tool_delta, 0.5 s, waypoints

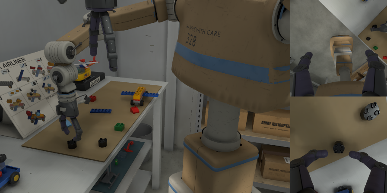R -260 483 831, 0 100 0, 66 0 -75, 46, tips 0 -31 130, 0 31 131. L -93 130 571, 0 100 0, -42 0 91, 126, tips 0 75 146, 0 -74 147. Base. Camera 1326, 0 36 93, 100 0 0

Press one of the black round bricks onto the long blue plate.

R499500534499500500501t500499500i500500500 L500499500500500500500 B500500500
